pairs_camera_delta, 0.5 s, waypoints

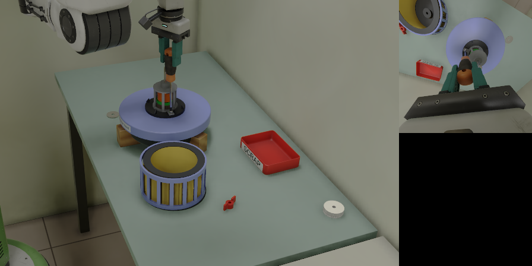R -79 -204 1635, -2 83 55, -82 -33 47, 30. Base. Camera 998, 3 -84 -54

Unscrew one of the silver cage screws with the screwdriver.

position x=+2 y=+3 z=+2 rotation rx=+2.1 ry=-55.8 rz=-35.9 grip=-9 | base forward=+0 left=+0 turn_left=+0.0
